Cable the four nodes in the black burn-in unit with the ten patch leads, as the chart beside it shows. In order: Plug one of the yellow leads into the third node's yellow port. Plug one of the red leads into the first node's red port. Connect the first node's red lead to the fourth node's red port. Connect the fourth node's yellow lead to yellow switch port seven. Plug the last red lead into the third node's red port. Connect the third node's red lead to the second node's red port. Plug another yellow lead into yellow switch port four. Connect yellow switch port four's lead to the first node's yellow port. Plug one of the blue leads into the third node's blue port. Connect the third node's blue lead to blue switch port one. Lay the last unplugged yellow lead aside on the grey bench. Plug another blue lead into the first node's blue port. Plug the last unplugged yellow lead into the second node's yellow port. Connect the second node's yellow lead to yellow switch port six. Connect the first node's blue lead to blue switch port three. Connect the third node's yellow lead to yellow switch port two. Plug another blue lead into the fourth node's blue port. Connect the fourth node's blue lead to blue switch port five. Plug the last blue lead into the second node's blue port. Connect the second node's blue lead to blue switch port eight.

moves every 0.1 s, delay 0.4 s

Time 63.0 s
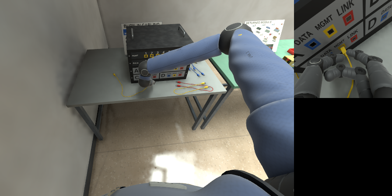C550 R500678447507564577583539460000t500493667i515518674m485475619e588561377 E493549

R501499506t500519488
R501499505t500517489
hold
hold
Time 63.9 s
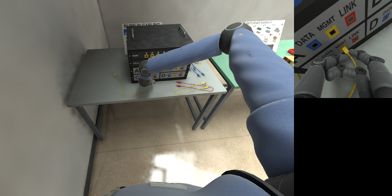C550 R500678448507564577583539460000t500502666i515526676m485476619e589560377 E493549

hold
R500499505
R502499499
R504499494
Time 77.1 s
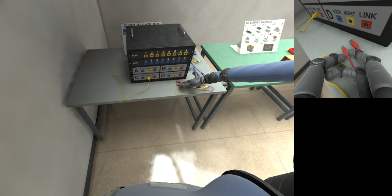C550 R572688439432565535566532568000t500497670i515523680m485475619e663560330 E493549

R496447498492520503500
R491452497491521501500
R479468493490521498500
R466485490489521495500e488492518
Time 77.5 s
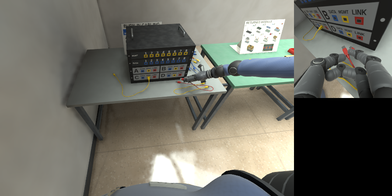C550 R575668438434564540572536560000t500498670i515523680m485475619e670552320 E493549

R456494488489521493500e479491531
R452498486490521492500
R448498484494521491500
R445498483498522490500e451495557
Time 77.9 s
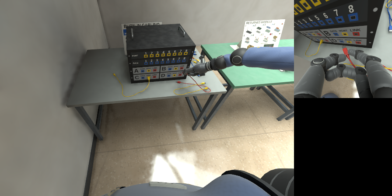C549 R569652437448570549586542530000t500498670i515523680m485476619e674546314 E493549

R444499482502521491500e446509558
R443500482506519493500e442522556
R444501482510517496500e440531553
R444502482513516499500e436539550
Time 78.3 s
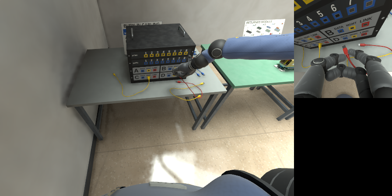C550 R550652431473580553594534497000t500498670i515523680m485476619e663541329 E493549

R452506484514514501500e436535543
R463510489512512502500
R477509504508508501500
R489509517
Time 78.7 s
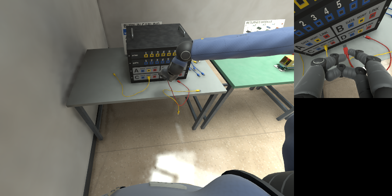C550 R529652424494576565592529474000t500499670i515523680m485476619e640548351 E493549

R496507523
R497506524
R496506524
R495506524
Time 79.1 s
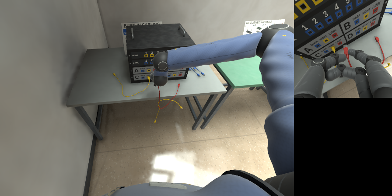C550 R517655424502566575587536466000t500499670i515523680m485476620e619558365 E493549

R496505522e501502499
R497504519e502500500
R498502511
hold
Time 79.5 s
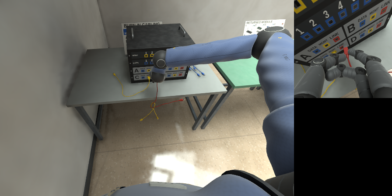C550 R516658435503566575587535465000t500499670i515523680m485476620e616560366 E493549

hold
hold
hold
hold
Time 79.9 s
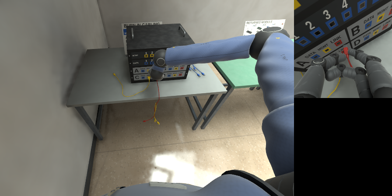C550 R515660442503566575587535466000t500499670i515523680m485476620e616561366 E493549

hold
hold
hold
hold
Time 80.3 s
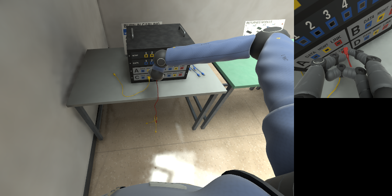C550 R515660442503566575587535466000t500499670i515523680m485476620e616561366 E493549

hold
hold
hold
hold
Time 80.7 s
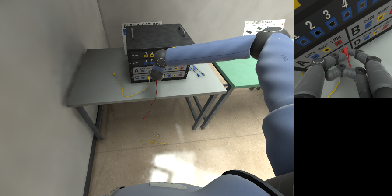C550 R515660442503566575587535466000t500499670i515523680m485476620e616561366 E493549

R499498498500497501500
R499497497500493501500
R500496497500491501500
R499495498500490501500
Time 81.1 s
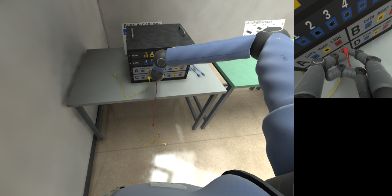C550 R515660442503566575587535466000t500499670i515523680m485476620e616561366 E493549

R499496498499489501500
R498496498499489501500
R499496498500490501500
R499497498500491501500
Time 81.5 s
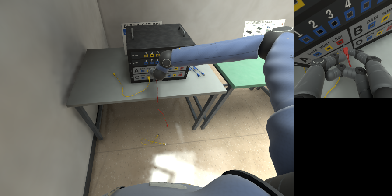C550 R515660441496566575589536473000t500499670i515523680m485476620e622559363 E493549

R500497498500494501500
hold
hold
hold
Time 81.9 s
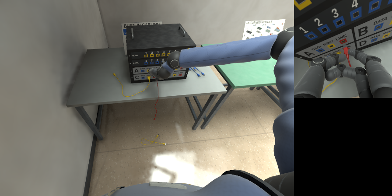C550 R514659441484566573592537487000t500499670i515523680m485476620e630557359 E493549

R499499499
hold
R499499499
hold
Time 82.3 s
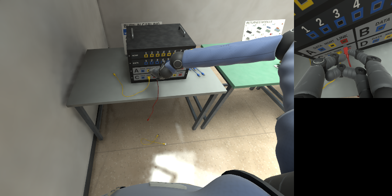C550 R514658441481566572592537490000t500499670i515523680m485476620e633557357 E493549

hold
hold
hold
hold
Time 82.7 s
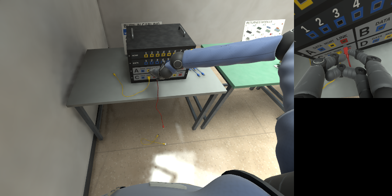C550 R514659441481566572592538490000t500499670i515523680m485476620e633557357 E493549

hold
hold
hold
R498498504
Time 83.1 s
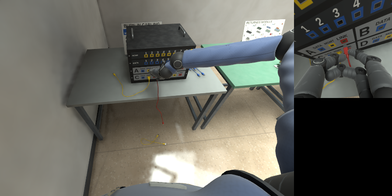C550 R514659441481566572592538490000t500499670i515523680m485476620e633557357 E493549

R498498508500499500500
R498498506
hold
hold
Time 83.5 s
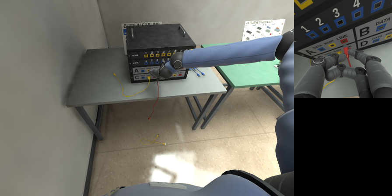C550 R514659441480566572592538490000t500499670i515523680m485476620e633557357 E493549

hold
hold
hold
hold
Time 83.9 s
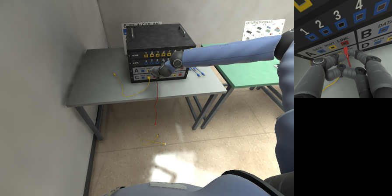C550 R513659443480566572592538491000t500499670i515523680m485476620e633557357 E493549

hold
hold
hold
hold
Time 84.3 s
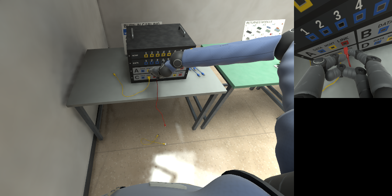C550 R513658443480566572592538491000t500499670i515523680m485476620e633557357 E493549

R500499501
R500499503
R499499503500500499500
R499499503
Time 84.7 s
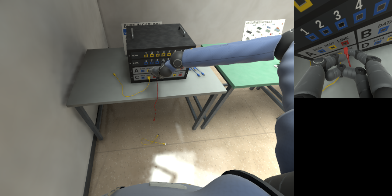C550 R513658443480566572592538491000t500499670i515523680m485476620e633557357 E493549

R499499503
R499498502
R499498501500500501500
R499498502500500502500
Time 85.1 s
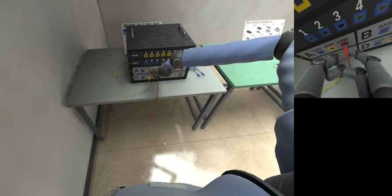C550 R513659444480566572592537491000t500499670i515523680m485476620e632557357 E493549

R499499502500500502500
R499499502500500502500
R499499502500500500500
R499499502500500497500
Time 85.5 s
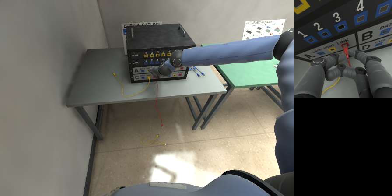C550 R513659446480566572592538491000t500499670i515523680m485476620e632557357 E493549

R498499501501500495500
R498499501501501495500
hold
R499498502500500499500
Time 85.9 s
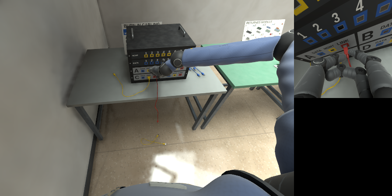C550 R513659447479566572592539491000t500499670i515524680m485476620e632558357 E493549

R499498502500500502500
R500499501500500503500
R500499500500500502500
hold
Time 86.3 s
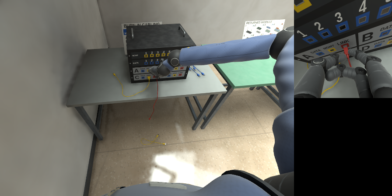C550 R513659447483567573594534491000t500499669i515524680m485476620e630557359 E493549

R498498501
hold
hold
hold
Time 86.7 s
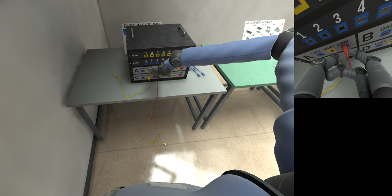C550 R513659447481566572593537491000t500499669i515524680m485476620e631557358 E493549

hold
hold
hold
hold
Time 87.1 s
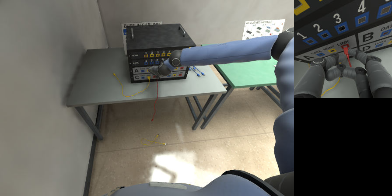C550 R513659447481566572593537491000t500499669i515524680m485476620e631557358 E493549

hold
hold
R498498500
R497498500
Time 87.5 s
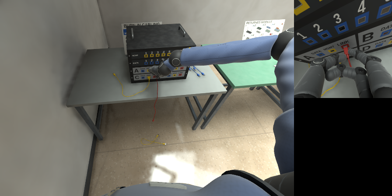C550 R513659447481566572593537491000t500499669i515524680m485476620e631557358 E493549

R497498502
R497498505
R496498506
R496499508
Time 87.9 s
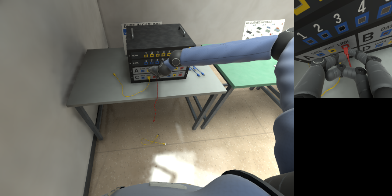C550 R513659447481566572593537491000t500499669i515524680m485476620e631557358 E493549

R496499509
R497499510
R497499509
R496499510
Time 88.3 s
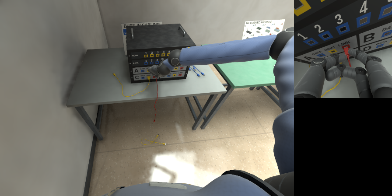C550 R512659448481566572593537491000t500500669i515525680m485476620e630557359 E493549

R497499509
hold
R499499504
R500499501
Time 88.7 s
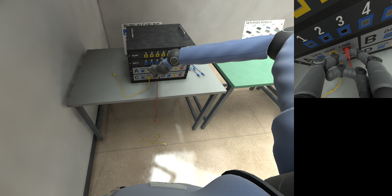C549 R512659450481567572593536490000t500501667i515527680m485476620e628558361 E493549

R501499498
R501499496
hold
R500499497
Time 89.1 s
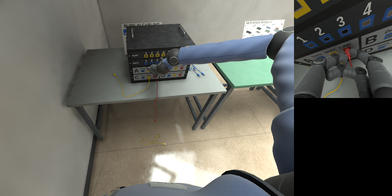C549 R512659451482567572593536490000t500502667i515528680m485476620e628558361 E493549

hold
hold
hold
hold
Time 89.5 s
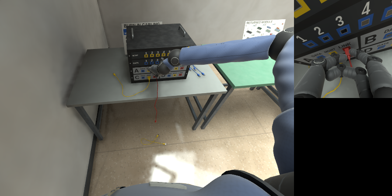C550 R512659449481566572593537491000t500501668i515527680m485476620e629558359 E493549

hold
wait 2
Rt500479508i500511500
Rt500485504i500508498
Rt500488501
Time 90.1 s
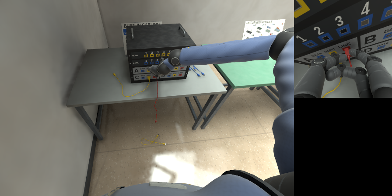C550 R512659449481566572593537491000t500501668i515526681m485476620e630558359 E493549

Rt500489500i500507498
Rt500496498i500503499
Rt500500498i500501500
Rt500505497i500499500
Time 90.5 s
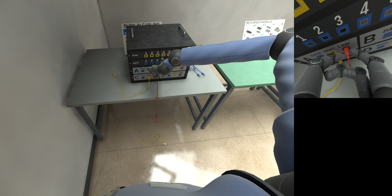C550 R513659449481566572593537491000t500489673i515530680m485475619e630558359 E493549

hold
hold
R500494493
R501488485
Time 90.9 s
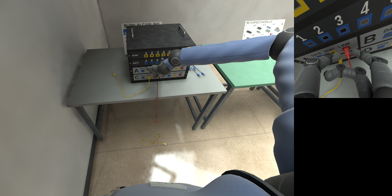C550 R512659449481566572593537491000t500484670i515536678m485475619e630558359 E493549

R502483476
R503481468e512489493
R503482464
R503483463
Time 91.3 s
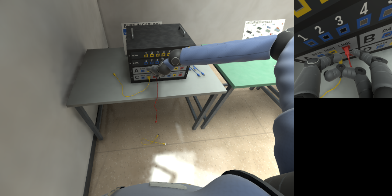C550 R513658447481566572592537491000t500486669i515535678m485475619e630557358 E493549

R502488470
R501492479
R500495489
R499497496
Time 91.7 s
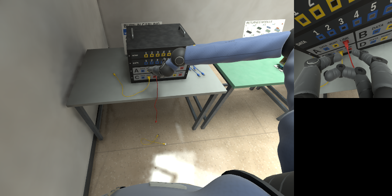C550 R514651436480566573592537491000t500487669i515535678m485475619e635553355 E493549

hold
hold
Rt500491500i500496500
hold
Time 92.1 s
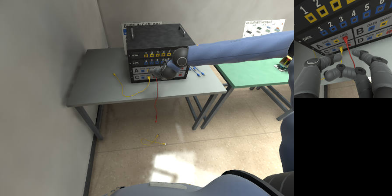C550 R515648427481566572592537491000t500487669i515535678m485475619e638552354 E493549

Ri500496500
hold
hold
hold
hold
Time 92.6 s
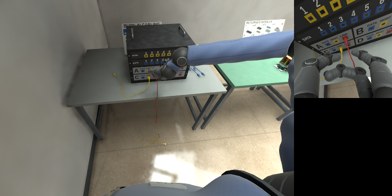C550 R515648427481566572593537491000t500482669i515533678m485475619e637552354 E493549

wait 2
R500499497498503503500
R502500495496506508500
R509504488492509513500
R517508480488511518500
R523510474486513521500e539511468
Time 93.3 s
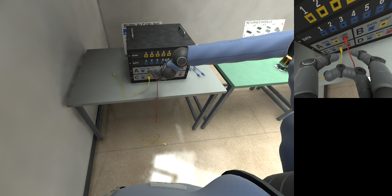C550 R515648427481566572592537490003t500478669i515530678m485475619e637552354 E493549

R525511472485514523500e543512462
R526513470484515524500e545514457
R527514469484515524500e543515452
R528515469483515523500e542513451
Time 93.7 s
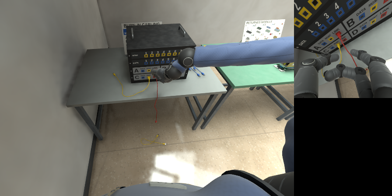C550 R519650422478571567582551474003t500478669i515530678m485475619e645555348 E493549

R528515468483515523500e537509450
R528517467482516522500e534508451
R528521469481516521500
R520535477480516518500
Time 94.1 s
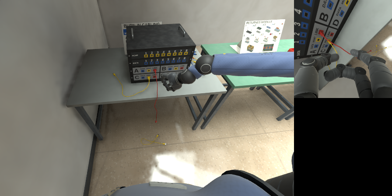C550 R531657409465575556549565442003t500478669i515530678m485475619e661560332 E493549

R512549487479516516500
R504561495479516515500
R501565499480516514500e491524510
R501565499481517514500e489526511
